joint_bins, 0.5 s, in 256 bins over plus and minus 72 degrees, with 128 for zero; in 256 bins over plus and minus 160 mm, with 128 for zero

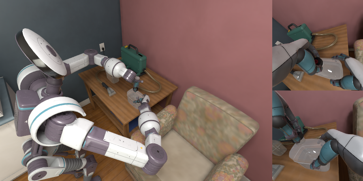R joints 88 49 -87 105 39 -17 95, 722 -9 811, -5 79 -61, 100 6 0, 91, tips 22 4 156, 30 116 156, 6 114 155. L joints 109 29 -89 109 48 -106 113, 721 41 917, 0 0 -100, -79 -62 0, 33, tips 23 -30 153, 30 -83 154, 6 -84 154. Torso joints 420. Base. Camera 119 -726 1797, 45 57 -68, 79 -62 0

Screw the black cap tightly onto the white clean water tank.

128 128 128 128 128 128 128 164 128 128 128 128 128 128 128 128 128 128 128 128 128 128 128 127 39 128 128 128 128 128 128 128 128 128 128 128 128 128
